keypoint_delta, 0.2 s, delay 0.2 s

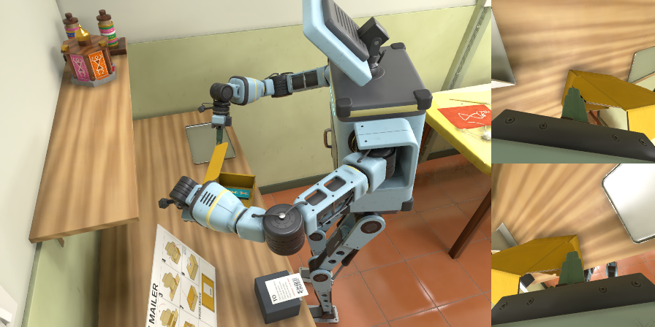R -110 922 1133, -7 91 -41, 13 42 90, 0. L -158 922 773, 6 91 42, 12 -42 90, 0. Base. Camera 1095, 0 67 74, 100 0 0

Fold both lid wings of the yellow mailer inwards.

R510500494500500498500500498 L512500504500500501500500501
